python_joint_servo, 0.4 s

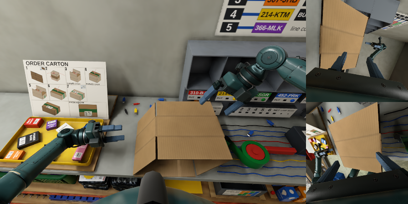R joints 63 55 -60 94 98 -82 34, 486 -223 271, 0 47 -88, 0 -88 -47, 110. L joints 24 32 -37 60 139 -73 -22, 467 133 135, 11 -99 0, 0 0 100, 60. Torso joints 483. Base. Head 0 44. Camera 111 0 655, 72 0 -70, 0 -100 0
right.servo_j([1.101, 0.951, -1.053, 1.633, 1.712, -1.431, 0.591])
right.gripper.move(0.110)
left.servo_j([0.410, 0.551, -0.645, 1.052, 2.421, -1.283, -0.385])
left.gripper.move(0.060)
torso.move(0.483)
base.move(0.000, 0.000, 0.000)
head.move(-0.001, 0.769)

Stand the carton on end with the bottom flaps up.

right.servo_j([0.937, 1.084, -0.964, 1.593, 1.888, -1.304, 0.368])
right.gripper.move(0.072)
left.servo_j([0.411, 0.551, -0.645, 1.050, 2.422, -1.284, -0.385])
